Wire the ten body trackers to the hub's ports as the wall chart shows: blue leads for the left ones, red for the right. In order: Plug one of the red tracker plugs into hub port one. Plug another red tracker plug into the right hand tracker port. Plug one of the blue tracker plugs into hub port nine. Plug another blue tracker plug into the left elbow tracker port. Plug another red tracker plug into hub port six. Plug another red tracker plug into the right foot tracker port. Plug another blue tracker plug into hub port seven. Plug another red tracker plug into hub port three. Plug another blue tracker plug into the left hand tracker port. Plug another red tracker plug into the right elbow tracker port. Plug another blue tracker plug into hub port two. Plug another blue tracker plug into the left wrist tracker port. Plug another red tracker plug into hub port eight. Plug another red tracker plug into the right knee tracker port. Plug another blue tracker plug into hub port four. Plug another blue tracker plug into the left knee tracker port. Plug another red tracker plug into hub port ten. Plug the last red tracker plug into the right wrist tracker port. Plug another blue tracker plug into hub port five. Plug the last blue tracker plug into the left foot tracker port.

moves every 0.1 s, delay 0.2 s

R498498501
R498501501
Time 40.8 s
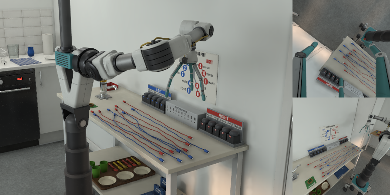C517 R549620667500600500434500575175t500404700i583548700m417548700e512560588

R499508501e494499499
R499517501e491500500
R499526501e490503501
R499530502e490507501
R498532501e491511501
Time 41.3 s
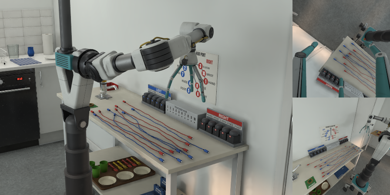C517 R549624667500600500434500575175t500404700i583548700m417548700e510560588

R499530501e492512501
R498526501e492511501
R498520501e491508502
Re490503503
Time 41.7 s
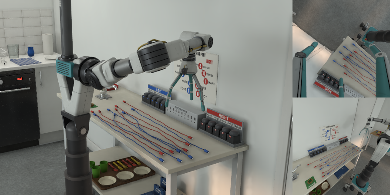C517 R549634667500600500434500575175t500404700i583548700m417548700e507563589

hold
hold
hold
hold
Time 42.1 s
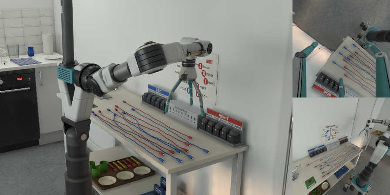C517 R549638667500600500434500575175t500404700i583548700m417548700e505563590

hold
R498500502501500500500
R494502506503499502500e499504497
R489505513507498504500e499508495
R483508522512496506500e499512492
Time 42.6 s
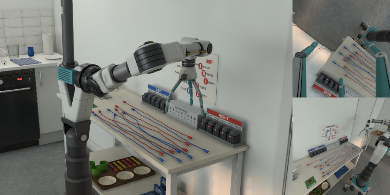C517 R549638668500600501434499575175t500404700i583548700m417548700e505563590

R477510532518495509500e499518489
R471510542523495511500e499522487
R466508551528495513500e500528486
R464502560533496514500e501532487
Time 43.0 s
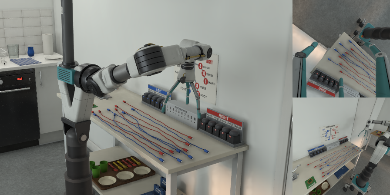C517 R543641676492599514431484571175t500404700i583548700m417548700e505567588

R463494566537498516500e502535487
R465485570539501517500
R470477571540504518500
R477471570540507518500
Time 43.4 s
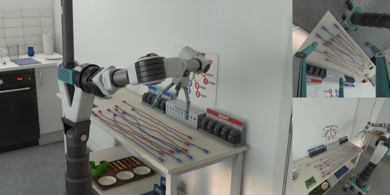C517 R531641697475585547434450556175t500404700i583548700m417548700e506578584

R485469567538511519500e508539497
R494470562534514519500e510538500
R502475556529517520500e512538504
R509484550523519521500e512532504
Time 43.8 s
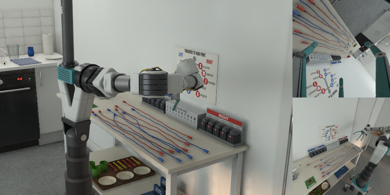C517 R523630721466550579451418531175t500404700i583548700m417548700e509590583

R512495544516519521500e514528508
R513508539510519520500e515525510
R511519534504517519500e514520512
R507529529499516517500e513516512
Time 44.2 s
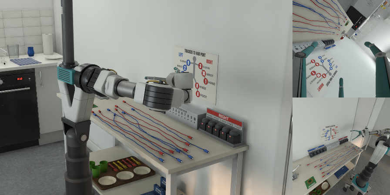C517 R526623739475521594477404516175t500404700i583548700m417548700e515601586

R502535523495513515500e512512512
R498537518492511513500e510510511
R495536513491508511500
R493532509491506509500
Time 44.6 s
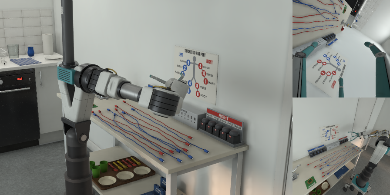C517 R530632748487518597498402518175t500404700i583548700m417548700e520606591

R493527506492504507500
R493519504494503505500
hold
hold
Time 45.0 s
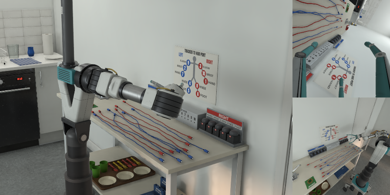C517 R529643751491526596510404527175t500404700i583548700m417548700e522608593

hold
hold
hold
hold
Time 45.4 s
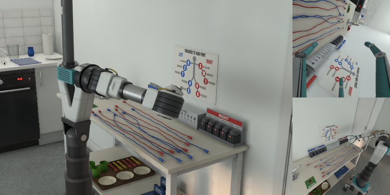C517 R528645751492528596512405529175t500404700i583548700m417548700e522608594

hold
R496499501
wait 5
R502499503500501500500
R508499507499502501500
R515498513499504502500
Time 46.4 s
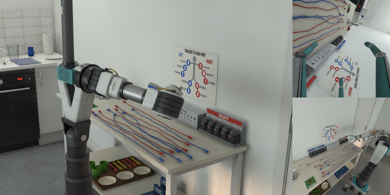C517 R528645752492528596512405529175t500404700i583548700m417548700e523608594

R522498520498506503500
R527497526497508504500
R532498531495509505500
R534498536494510507500
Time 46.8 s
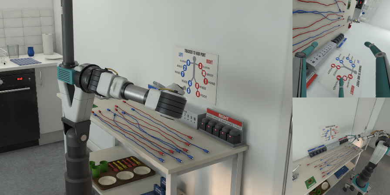C517 R535645757496530595516406530175t500404700i583548700m417548700e527610599

R533499540492510508500
R528500544489509509500
R521500546486507509500e529493551
R511500548483505510500
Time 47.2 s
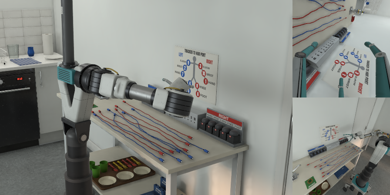C517 R546645769503537593528411535175t500404700i583548700m417548700e536611612

R500501548480503510500
R488501546477500510500
R476500543474498509500
R464497537472494509500
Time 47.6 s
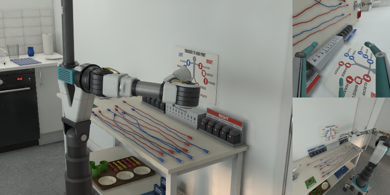C517 R549647784501555583539423551175t500404700i583548700m417548700e545606632

R452492530471491508500
R442487521470488507500e501457573
R434482512470486506500e494452571
R429477504470484505500e488450566
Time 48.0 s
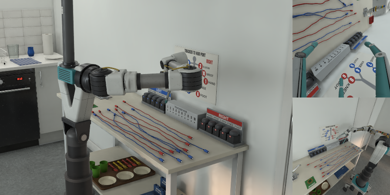C517 R535648793489578562540446575175t500404700i583548700m417548700e548594657

R426474496471483505500e482450562
R427471489473482505500e478452556
R430469485475482504500e476457548
R436469482478483504500e475461543
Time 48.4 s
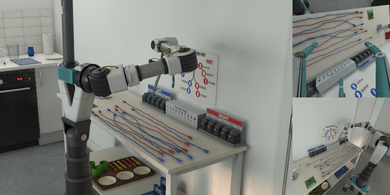C517 R512641791476592531526475593175t500404700i583548700m417548700e543578678

R443471481480485503500e476468537
R451474482483487503500e477472530
R460478484486489503500e481479524
R470482487490491502500e485484517
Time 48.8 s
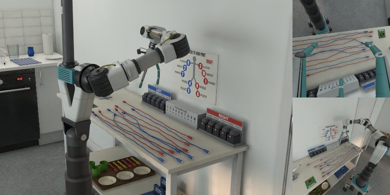C517 R493632783470595505510498600175t500404700i583548700m417548700e535566691

R480488491493494501500e490490511
hold
hold
hold
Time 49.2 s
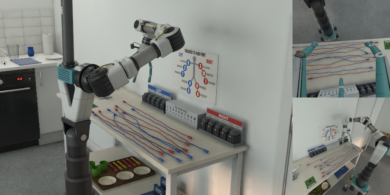C517 R485628779468595494502507600175t500404700i583548700m417548700e531561695

hold
R498499500 B501502499
B502508498
B505518495
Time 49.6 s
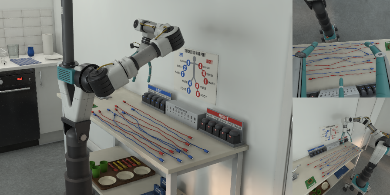C517 R485628779468595493501508600175t500404700i583548700m417548700e530561696

B508529492
B512539490
B514547488
B516553486
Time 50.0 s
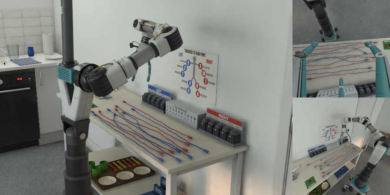C517 R483628785468594494503508600175t500404700i583548700m417548700e527561702

B518558484
B519561483
B520563483
B520564483
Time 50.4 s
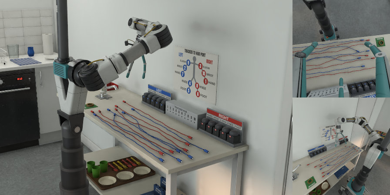C517 R475628809468595495508508599175t500404700i583548700m417548700e515561724

B519563483
B518560483
B517556485
B516550487
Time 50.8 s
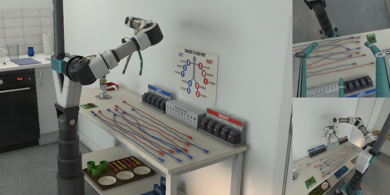C517 R469628832468595496513508599175t500404700i583548700m417548700e505561744

B513543489
B511535490
B508526493
B505515496
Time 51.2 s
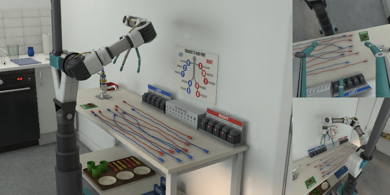C517 R466628848468595497517509598175t500404700i583548700m417548700e499561758

B501506498
hold
hold
hold
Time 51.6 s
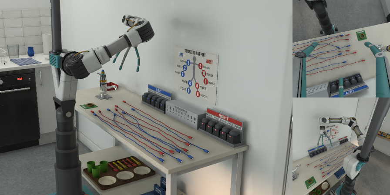C517 R466628851468595498518508598175t500404700i583548700m417548700e498561760

hold
hold
hold
hold
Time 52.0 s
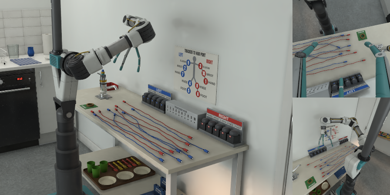C517 R466628850467595498518508598175t500404700i583548700m417548700e497561761

hold
hold
R498500501500499500500
R498502504500496499500t500506500i495497500m505497500
R497506509500490498500t500512500i490494500m510494500
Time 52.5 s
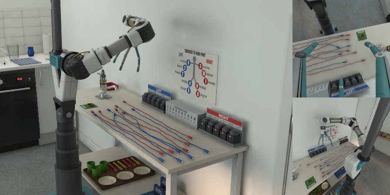C517 R466628851468595498518508598175t500404700i583548700m417548700e497561761

R496512518501481496500t500512500i490494500m510494500
R495518525501472495500t500511500i491495500m510495500
R494522532502466494500t500511500i490495500m510495500e489516547
R494524534503462493500t500511500i490495500m510495500e487517548
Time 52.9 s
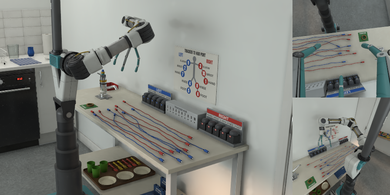C517 R466631855471596493501507600152t500418700i571541700m429541700e496563769

R494525535504461493500t500511500i491494500m509494500e486518545
R493526535505460494500t500511500i491494500m509494500e486520542
R493527534506460495500t500511500i491494500m509494500e487522538
R494527534506459495500t500511500i490495500m510494500e487522533
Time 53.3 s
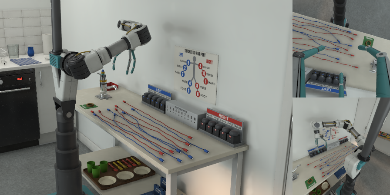C517 R465640866482598487459505591123t500433700i559534700m441534700e491569785

R494527534507460495500t500511500i490495500m510494500e488522529
R494526533507460496500t500511500i490494500m510494500e488521527
R494526533508460497500t500512500i490494500m510494500e490522524
R495526533508459498500t500512500i490494500m510494500e491522521
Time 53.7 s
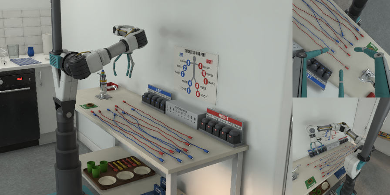C517 R464649877493599488424502565094t500448700i547527700m454526700e487576795

R496527533508460499500t500512500i490494500m510494500
R496527533508460499500t500512500i490494500m511494500
R495527533508460500500t500512500i489494500m511494500
R496526533508460501500t500513500i489494500m511494500
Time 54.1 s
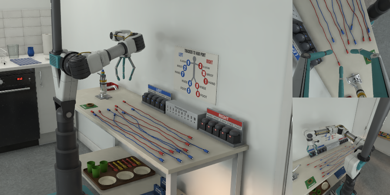C517 R463658888498600494403499525063t500464700i534519700m466519700e484583802

R496526533508460502500t500512500i489494500m511494500e491526516
R497527532507460503500t500506500i495497500m505497500
R497529532507463503500t500503500i495497500m505497500
R497532531506467503500t500504499i496497499m504498499
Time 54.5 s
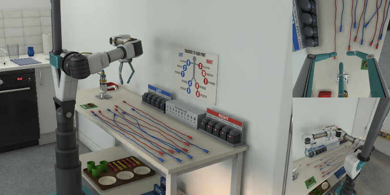C517 R462665898497600501401497486036t500478700i522513700m479512700e482590806

R497537528504475503500t500508498i490494497m510494497
R497543525503483502500t500499500i499499500m501500500e478529520
R497547522
R497547519
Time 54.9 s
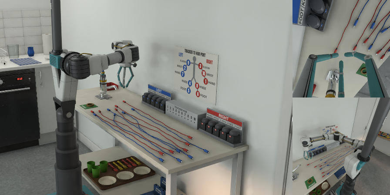C517 R461678909491600504413495451020t500484699i514508698m486508698e475602813

R498539515t500499500
R498529511m499500500
R499516506
R499508502
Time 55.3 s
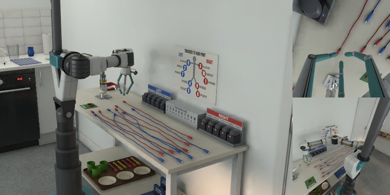C517 R461692914491599505415494448029t500479699i518510700m482510700e468610819

R499502500
hold
hold
hold
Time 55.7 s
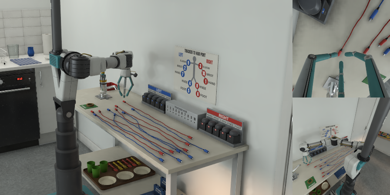C517 R461694915491599505415495448029t500479699i518510700m482510700e467611819

hold
hold
R500498498
hold
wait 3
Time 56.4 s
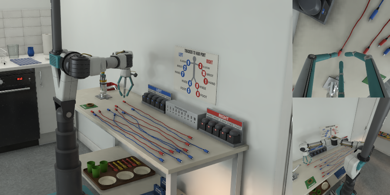C517 R461694915491599505415495448029t500479699i518510700m482510700e467611819

R499504500
R499510500
R499519500
R499524501
R499525500
R499522500
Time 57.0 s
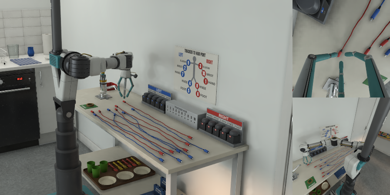C517 R461698915491599505415495448029t500479699i518510700m482510700e466614820

R499516499
R499511499t500502500i497499500m503499500e495504503
R499508500t500505500i495498500m504498500
R499506500m504498500
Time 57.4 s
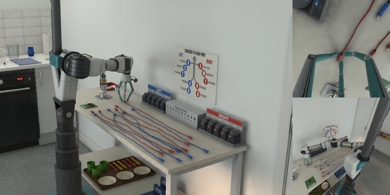C517 R461704915491599505415495448029t500479699i518510700m482510700e464617820

R498505499t500504500i496497500m504497500
R498506499t500504500i497497500m504497500
Rt500504500i497497500m504497500
Rt500500501i497498501m500499500
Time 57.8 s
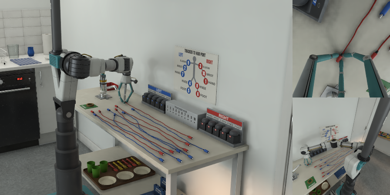C517 R462706915492600505415496448018t500484699i512508699m487508700e464617821

Ri497498501
Rt500499500i497497500m500500499
Rt500505498i496497498m508496497
Rt500510497i491494496m514492495
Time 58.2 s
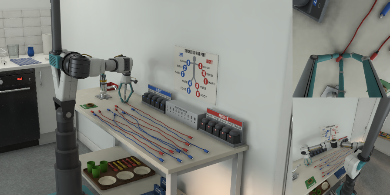C517 R462706915492600506415496448015t500484699i509506699m487507700e464617821

R498503499t500515495i486491493m517489493
R497501499t500513496m512490495
R497497499m508490496
R497492498i489490495
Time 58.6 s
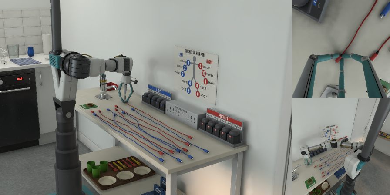C517 R462706915492600506415496448008t500486698i507505698m495506698e464618821

R499485498500504500500
R501478496500508500500t500510498i495493498m503493498
R504470494500517500500i496493498
R506464491501525500500t500510497i496492497m503492498
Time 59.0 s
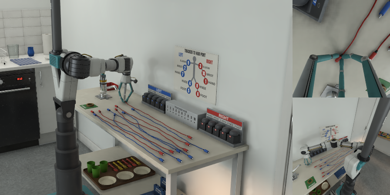C517 R461704915492600505414495450007t500485698i506505698m494505698e466616820

R508459490501531500500e526474482
R510456488501534500500e525471482
R511457485501535501500e525471480
R514462480501534501500
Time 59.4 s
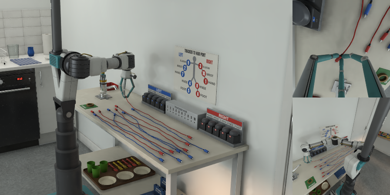C517 R464693913494599508403496475008t500485699i507504698m493505698e474608814

R521472470501530500500t500512496i496492497m502492498
R529482459500526500500
R536492448500522500500e542489450
R540499440500519500500e543493443
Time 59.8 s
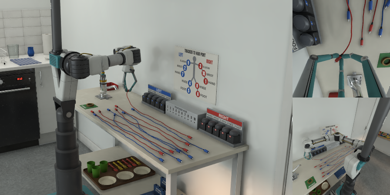C517 R470681906497599512401496511008t500485699i507504698m493505698e485601805

R542502436500518500500t500511496i497491497m502492498e541494438
R543504435500517500500e537498436
R543504435500517500500e532497436
R543505436500517500500
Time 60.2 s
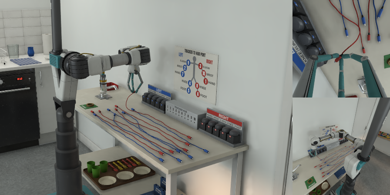C517 R483681888500599513405496532008t500485699i507504698m493504698e498598785

R542504436499517500500
R542505436499517500500
R543504436499517500500e515501437
R543505436500516500500e511499438
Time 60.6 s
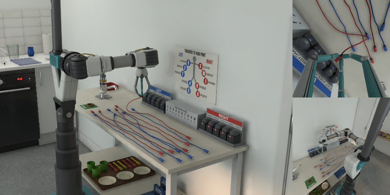C517 R498682867503599513413496550008t500485699i507504698m493504698e507598764

R542505439500516499500e508502440
R539507444500515499500e505504446
R534514457499512500500e502508460
R530518473499509500500
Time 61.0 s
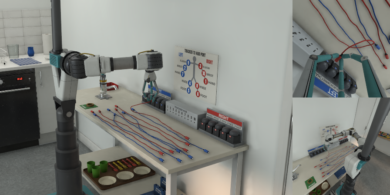C517 R513684847505599513424496565008t500485699i507504698m493504698e510599745

R522524488
R516529499
R512525504500501499500
R508518505
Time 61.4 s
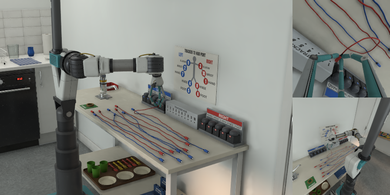C517 R522691838506599511431496572008t500485699i507504698m493504698e510602740

R503510503
hold
hold
R499499501t501512496i497492498m501492498
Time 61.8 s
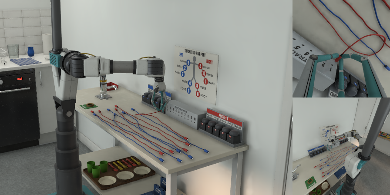C517 R525697839506599511431496572008t500485699i507504698m493504698e510605741

hold
hold
hold
hold
